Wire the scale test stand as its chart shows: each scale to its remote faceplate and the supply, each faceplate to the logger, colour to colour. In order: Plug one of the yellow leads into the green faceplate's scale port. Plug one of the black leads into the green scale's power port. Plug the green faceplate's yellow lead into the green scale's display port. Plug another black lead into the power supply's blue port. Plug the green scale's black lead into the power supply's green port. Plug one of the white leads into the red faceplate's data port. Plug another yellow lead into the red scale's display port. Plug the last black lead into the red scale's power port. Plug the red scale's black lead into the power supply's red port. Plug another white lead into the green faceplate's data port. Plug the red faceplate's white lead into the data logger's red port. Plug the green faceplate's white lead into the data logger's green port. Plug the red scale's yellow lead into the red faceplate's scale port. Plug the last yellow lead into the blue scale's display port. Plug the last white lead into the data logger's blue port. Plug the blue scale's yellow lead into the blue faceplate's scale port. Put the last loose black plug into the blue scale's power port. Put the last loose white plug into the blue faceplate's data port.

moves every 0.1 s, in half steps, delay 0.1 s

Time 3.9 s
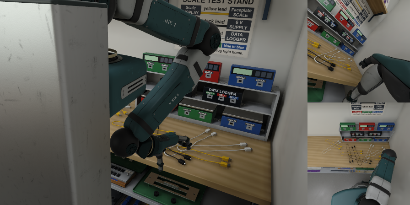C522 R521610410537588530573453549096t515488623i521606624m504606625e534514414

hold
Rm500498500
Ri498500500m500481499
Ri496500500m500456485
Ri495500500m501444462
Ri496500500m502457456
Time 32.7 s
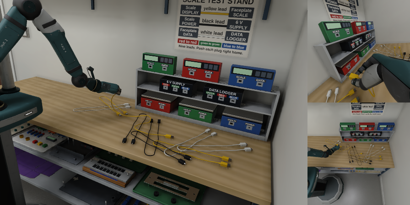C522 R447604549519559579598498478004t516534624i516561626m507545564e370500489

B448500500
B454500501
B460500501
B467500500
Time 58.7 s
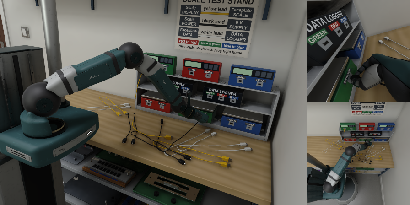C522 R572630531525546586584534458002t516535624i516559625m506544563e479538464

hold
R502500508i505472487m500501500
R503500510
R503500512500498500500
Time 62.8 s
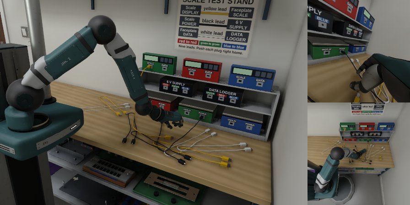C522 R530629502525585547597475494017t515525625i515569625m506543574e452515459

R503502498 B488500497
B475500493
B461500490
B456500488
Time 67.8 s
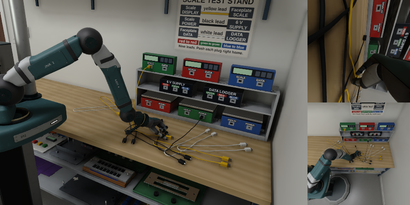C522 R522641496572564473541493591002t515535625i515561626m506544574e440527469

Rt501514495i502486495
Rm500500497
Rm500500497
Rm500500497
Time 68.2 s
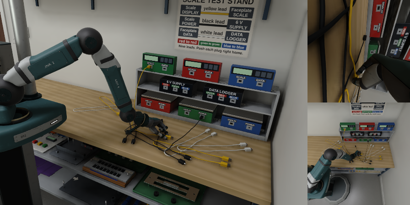C522 R522641496572564473541493591000t515537624i516560625m506544569e440527469

Rm500500497
R500498500m500500497
R500490500
R500480500497498499500m500500497
R502466503492494498500
R504452507481488495500m500500497
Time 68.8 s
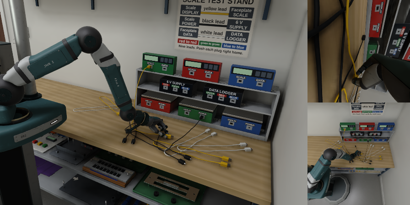C522 R522638496572563473540494592000t515537624i516560625m507544566e438524468

R504446511466478490500
R507444517453468486500
R509446520444462484500m500501498
R509446520441460481500
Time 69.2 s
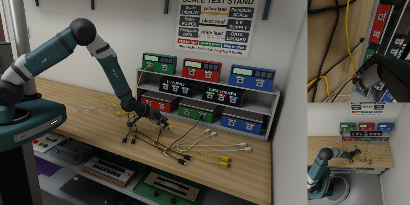C522 R524626499583548471522519596000t515537624i516560625m507544564e433516468

R510448522440458480500
R514454524441458479500
R517472534442456480500
R518492547442456480500
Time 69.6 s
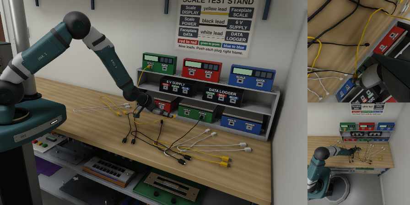C522 R527615505596524484499558582001t515537624i516560625m507545562e429513469

R522508559446454478500
R523520563448454477500
R522534561450456481500
R519540556454460480500
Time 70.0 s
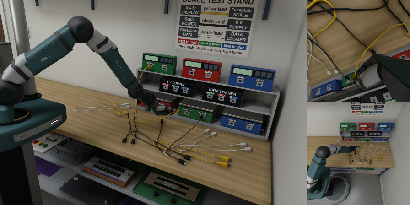C522 R532617519599507512488587548001t515537624i516560625m507545562e433521475

R516544551459462482500
R514542548463466484500
R514534545472474488500
R515524542482482492500
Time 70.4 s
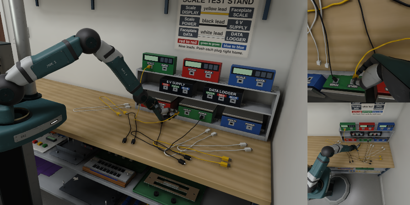C522 R536626531593503537490598517001t515537624i516560625m507545562e437532480

R515514538491488496500
R513510534496494498500
R510508524
R506506515
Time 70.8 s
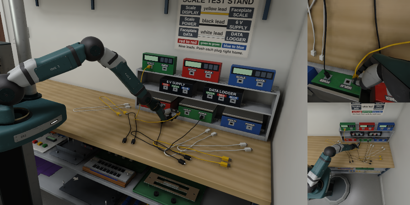C522 R539629539590503544492599510001t515537624i516560625m507545562e439538483

R502504508500500500500
hold
hold
R500498500
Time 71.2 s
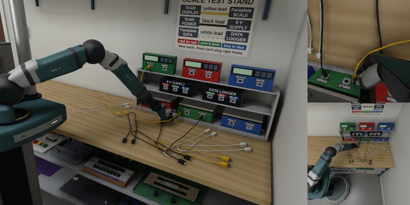C522 R540630540590503544492599511001t515537624i516560625m507545562e439539483

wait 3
R510500497
R521500492500502500500
R529500490500504500500
R532498491
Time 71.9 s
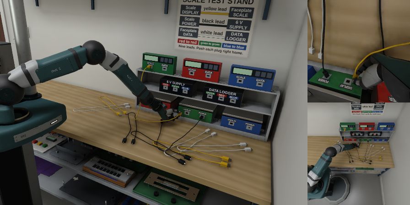C522 R543630539590502543492599511001t515537624i516560625m507545562e440541483

R527500491500502500500
R522498494500502500500
R511500496
R504500500
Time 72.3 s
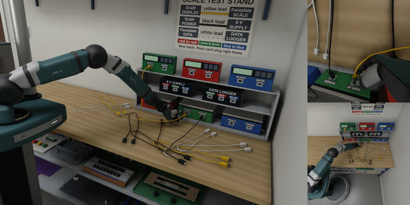C522 R549630538591503542492599510001t515537624i516560625m507545562e442544482

R504498502
R502498503
R502500503
R503500505
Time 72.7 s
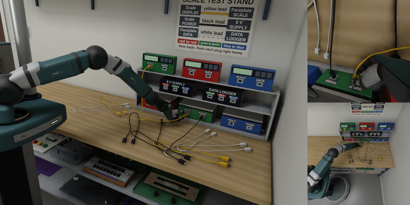C522 R549630539591503542492599510001t515537624i516560625m507545562e442545482

R504500507
R501502506
R500500504
R502500503
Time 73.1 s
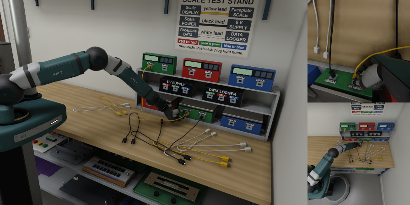C522 R550630540591503542492599511001t516537624i516560625m507545562e442546483

hold
hold
hold
R501500506495498507500t501520492i504480492m500500501
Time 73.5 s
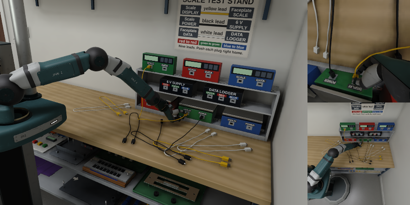C522 R550630540591503542492599511001t516537624i516560625m507545562e442546483

R503500510492498514500t502525489i505475489
R502498508493498511500t501525488i505474488
R501500506t501525489
R502500508i505473488
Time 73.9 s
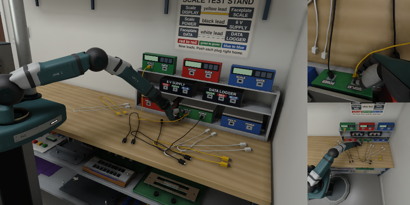C522 R550630541590511542485599506000t516538623i516560625m507545563e442547483

R504502511
R505502513
R506500515
R507500517
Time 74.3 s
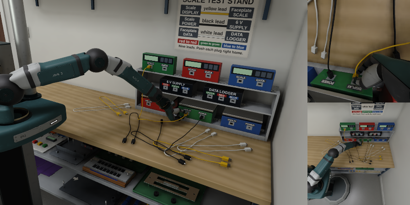C522 R551630541590511542485599506000t517538623i517560625m507545563e442548483

R507502517
R506502515
hold
hold
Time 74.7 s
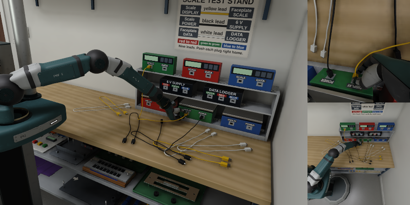C522 R551630542590511542485599506000t517538623i517560625m507545563e443549484

R504500507t500519492i503479491
R502500503t500507498i501493498
Rt500499500i500501500
Rt500497500i499503500
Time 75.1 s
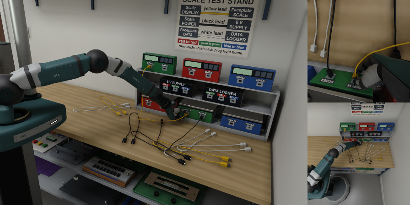C522 R551630542590511543485599506000t517538624i517560626m507545563e442549484

Rt499495500i499505500
Rt499497500i499501500m500499503
R494500497t499490500i499507500m500499504
R484498496i499505500m500500506
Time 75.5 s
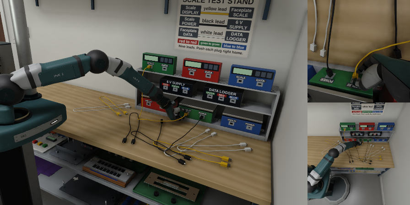C522 R551630543590511543485599506006t517533624i516564626m507544564e442549484

R472496495500498500500t499493501m500498504
R462492494t499496501m500498504
R457476490505502501500m500500505
R458460483509508504500
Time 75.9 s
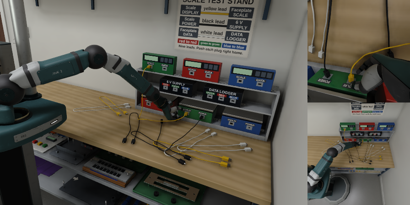C522 R544629542589511543485599506016t515525625i515569626m507542570e439540483

R463444475513512506500
R468434472516516507500
R473444469519520510500
R477464465524526514500
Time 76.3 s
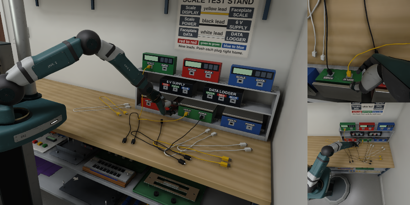C522 R537617536593510535482597519018t515524625i515569626m507544573e433525479

R479490459533536520500
R477508456542546524500
R475520457548552527500
R478526457551554528500
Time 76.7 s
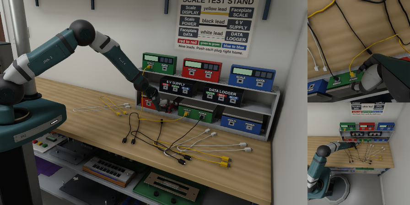C522 R531616526598519511478584550018t515524625i515569626m507544574e431519476

R478528455550554526500
R479524456546550524500
R483516466534538519500
R490510478523524512500
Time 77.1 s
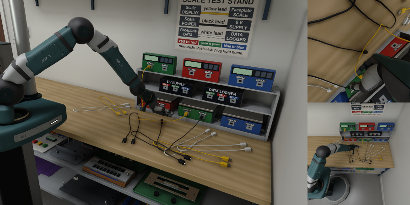C522 R526622516591539484490556582018t515524625i515569626m507544574e431517474

R496506489510512506500
hold
R499500498500500500500
hold
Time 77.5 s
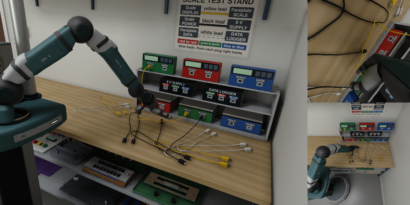C522 R525623514588543480495550586018t515524625i515569626m507544574e431517473

B501500500
B509500500
B524500500
B539500500
B548500500
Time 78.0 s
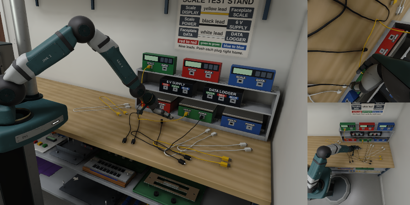C522 R531623511588543480495550586018t515524625i515569626m507544574e439517469

B551500500
B547500500
B537500500
B522500500
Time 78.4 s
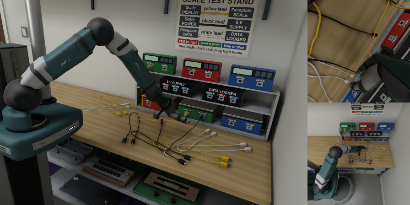C522 R551623501588543480495550586018t515524625i515569626m507544574e457517460

hold
hold
hold
hold
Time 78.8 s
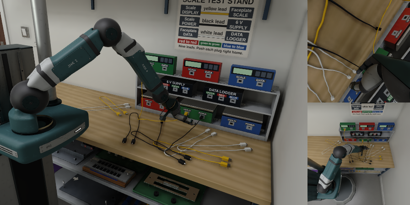C522 R553623500588543480495550586018t515524625i515569626m507544574e459517459

R497500483506508503500
R490498462512520509500
R482502434523534516500
R477508409534550522500
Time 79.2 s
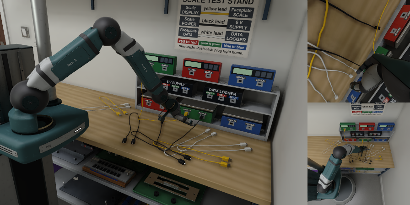C522 R552623494584549475501544590018t515524625i515569626m507544574e458514456

R477514393540560525500
R476518387542564524500
R477522384544568523500
R477524384544570521500
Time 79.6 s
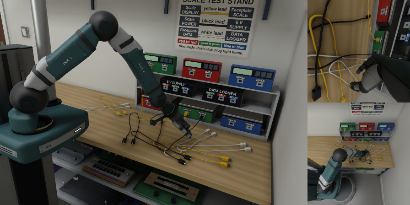C522 R545628471558572461538519591018t515524625i515569626m507544574e458510446

R480526389541566518500
R480526398537560516500
R486522425527546510500
R492514451515528505500
